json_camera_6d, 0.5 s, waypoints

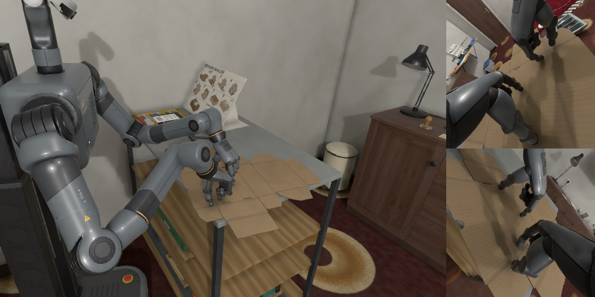R -22 171 986, -3 94 34, 70 -22 67, 17, tips 17 23 123, 26 69 124, 6 44 75, -13 40 67. L 8 100 1122, -2 82 57, -70 -41 58, 65, tips 17 13 122, 28 -94 126, 6 -44 75, -13 -40 67. Base. Camera 1447, 5 -89 -46
{"right": {"position": [-0.022, 0.171, 0.986], "rotation": [-0.709, -0.261, 0.655, 0.704, -0.225, 0.673], "gripper": 0.017, "thumb": [0.017, 0.023, 0.123], "index": [0.026, 0.069, 0.124], "middle": [0.006, 0.044, 0.075], "ring": [-0.013, 0.040, 0.067]}, "left": {"position": [0.008, 0.100, 1.122], "rotation": [-0.710, 0.390, -0.586, -0.704, -0.415, 0.577], "gripper": 0.065, "thumb": [0.017, 0.013, 0.122], "index": [0.028, -0.094, 0.126], "middle": [0.006, -0.044, 0.075], "ring": [-0.013, -0.040, 0.067]}, "base": [0.000, 0.000, 0.000]}

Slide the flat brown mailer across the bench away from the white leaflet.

{"right": {"position": [-0.043, 0.180, 0.989], "rotation": [-0.636, -0.285, 0.717, 0.770, -0.166, 0.616], "gripper": 0.017, "thumb": [0.017, 0.023, 0.123], "index": [0.025, 0.071, 0.126], "middle": [0.006, 0.044, 0.075], "ring": [-0.013, 0.040, 0.066]}, "left": {"position": [0.001, 0.111, 1.122], "rotation": [-0.785, 0.339, -0.519, -0.619, -0.479, 0.623], "gripper": 0.067, "thumb": [0.017, 0.013, 0.122], "index": [0.028, -0.098, 0.125], "middle": [0.006, -0.044, 0.075], "ring": [-0.013, -0.040, 0.067]}, "base": [0.000, 0.000, 0.000]}
